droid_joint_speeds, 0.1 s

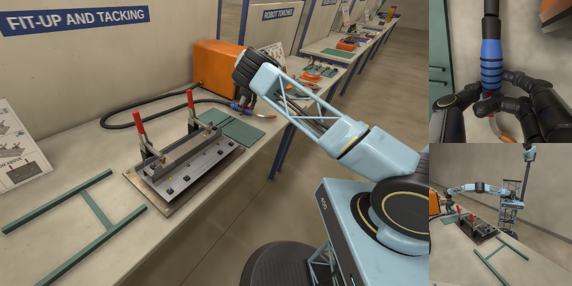R joints 42 77 -65 64 66 75 21, 357 -803 824, 0 1 -100, -51 -86 -1, 0, tips 0 -45 178, 30 8 174, 0 -25 119, -30 8 174. Torso joints 477. Base. Camera 472 284 1433, 4 -77 -64, -99 -10 5

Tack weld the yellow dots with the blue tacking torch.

[-0.04, -0.05, -0.04, 0.02, -0.05, 0.05, 0.11, 1.00, 0.000, 0.000, 0.000, 0.000, 0.000, 0.000, 0.000, 0.000, 0.000, 0.000, 0.000, 0.000, 0.001, 0.000, 0.000, 0.00]
